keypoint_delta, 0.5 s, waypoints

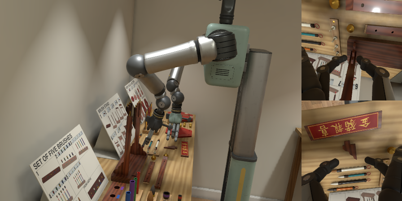R 195 660 1743, 0 100 -3, -20 -3 -98, 58, tips 0 -39 136, 23 100 131, 0 37 137, -23 102 129. L 40 623 1550, -25 96 16, -17 12 -98, 21, tips 0 20 145, 23 -103 129, 0 -18 146, -23 -100 132. Base. Camera 743, 2 25 97, 100 -9 0

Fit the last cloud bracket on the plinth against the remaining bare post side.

R510570504500501494500500503t500500500i500503497m500500500r500500500 L499500500499501495501500504t500500500i500501500m500499500r500497497 B500500500
